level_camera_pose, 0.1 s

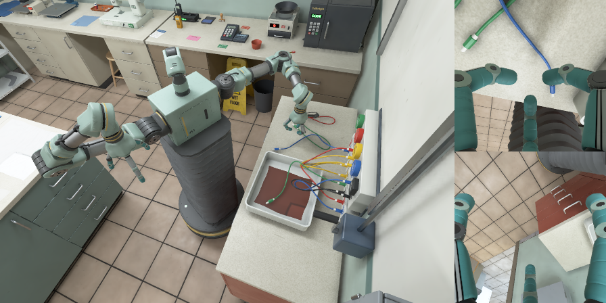R -398 691 495, 0 100 0, 100 0 8, 142, tips 0 -82 147, 71 41 147, -71 41 147. L 300 1023 910, -1 100 0, 42 1 -91, 36, tips 0 25 133, 23 -13 133, -23 -13 133. Base. Camera 1132, -6 79 61, 100 8 0
R401673374500600500600500508142t500500500i500500500m500500500 L575756477499600500542501409036t500500500i500500500m500500500 B500500500

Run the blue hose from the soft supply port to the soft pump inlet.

L573756476494600500568504427028t500497499i497501499m503502500
